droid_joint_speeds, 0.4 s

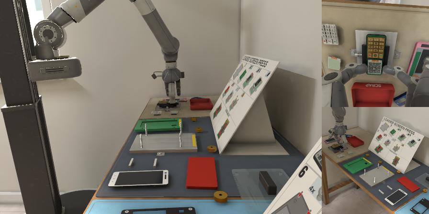R joints 5 47 0 103 -9 35 -80, 598 -49 35, 0 0 -100, 41 91 0, 38, tips 0 -32 158, 30 125 156, 0 29 160, -30 125 156. Torso joints 811. Camera 146 -1203 326, 31 92 -25, 94 -33 -6

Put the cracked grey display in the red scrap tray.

[0.00, 0.00, 0.00, 0.00, 0.00, 0.00, 0.00, 0.89, 0.000, 0.010, -0.003, 0.000, -0.011, 0.010, 0.000, -0.015, -0.003, 0.000, -0.010, 0.011, 0.000]
